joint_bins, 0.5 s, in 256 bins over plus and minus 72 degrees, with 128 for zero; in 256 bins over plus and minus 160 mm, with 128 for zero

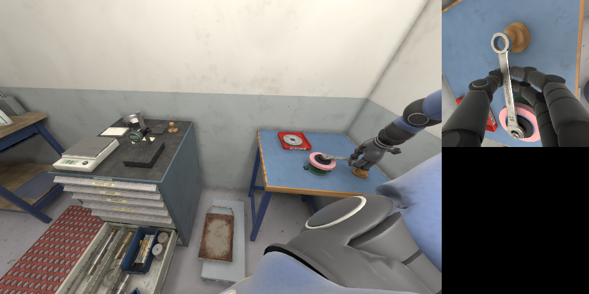R joints 21 136 -78 118 -19 3 -36, 228 -919 88, 20 -27 -94, -57 75 -34, 8, tips 0 -33 189, 15 -1 168, -15 -4 174. Torso joints 651. Base. Head -32 38. Camera 126 -56 629, 67 -40 -63, -52 -85 -1

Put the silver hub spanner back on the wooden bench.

124 130 129 126 127 142 115 4 128 128 128 128 134 134 128 126 129 128 128 128 128 128 128
